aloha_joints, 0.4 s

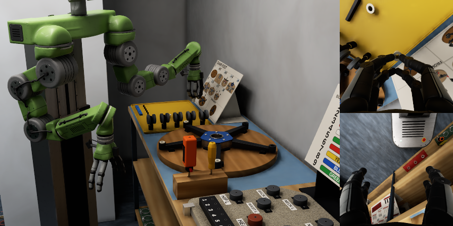R joints -5 -65 68 111 117 151 32, 266 -180 53, 0 0 -100, 0 100 0, 126, tips 18 -74 147, 18 74 147, -18 74 147, -18 -74 147. L joints 78 20 63 29 60 -143 -115, 201 714 134, 6 0 -100, 8 100 1, 8, tips 18 12 146, 18 -11 146, -18 -7 146, -18 4 146. Torso joints 664. Base. Camera 1160 -1304 782, -46 83 -32, 88 48 -1
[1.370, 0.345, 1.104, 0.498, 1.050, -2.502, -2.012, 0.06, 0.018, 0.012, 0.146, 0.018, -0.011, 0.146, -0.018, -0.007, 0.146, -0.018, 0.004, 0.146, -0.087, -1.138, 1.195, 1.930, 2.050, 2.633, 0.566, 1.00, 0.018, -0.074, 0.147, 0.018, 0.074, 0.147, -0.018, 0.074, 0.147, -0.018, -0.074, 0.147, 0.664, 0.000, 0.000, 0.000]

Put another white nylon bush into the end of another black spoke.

[1.159, 0.372, 1.192, 0.394, 1.068, -2.519, -1.827, 0.00, 0.018, 0.000, 0.141, 0.018, 0.006, 0.138, -0.018, 0.012, 0.137, -0.018, -0.016, 0.136, -0.087, -1.138, 1.195, 1.930, 2.050, 2.633, 0.566, 1.00, 0.018, -0.074, 0.147, 0.018, 0.074, 0.147, -0.018, 0.074, 0.147, -0.018, -0.074, 0.147, 0.664, 0.000, 0.000, 0.000]
